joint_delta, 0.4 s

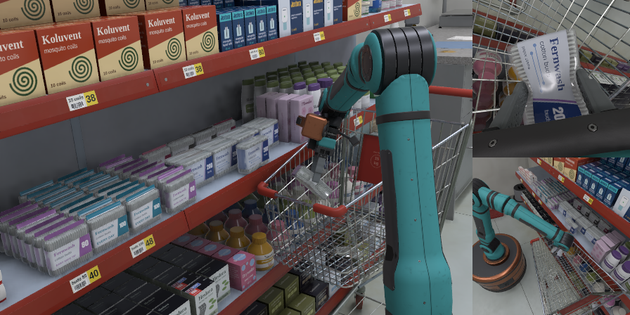R joints 5 13 103 20 78 -92, 709 21 800, -20 35 -92, -96 12 25, 63. Camera -689 404 1379, 94 -10 -33, -13 -99 -7

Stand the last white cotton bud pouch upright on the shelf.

R511476512618573641499
